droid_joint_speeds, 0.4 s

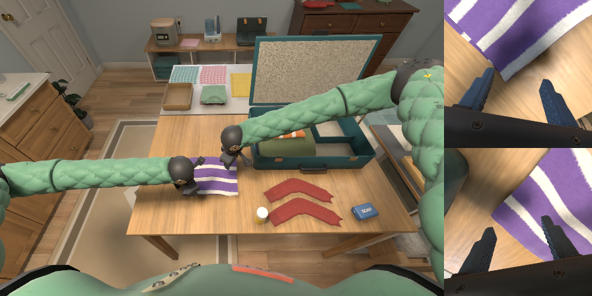R joints 83 30 -118 116 -124 67 43, 603 -53 911, 20 -1 -98, -80 58 -17, 61. L joints 49 48 -90 130 38 -83 31, 488 123 892, 20 1 -98, -79 -58 -17, 61. Torso joints 866. Base. Head 0 52. Camera 122 -16 1620, 62 1 -79, 0 -100 -1

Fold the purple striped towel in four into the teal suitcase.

[-0.09, -0.05, 0.15, -0.20, 0.23, 0.03, 0.39, 0.45, -0.12, -0.11, 0.18, -0.09, 0.15, -0.13, 0.57, 0.44, 0.003, 0.000, 0.000, 0.000, 0.00, 0.00]
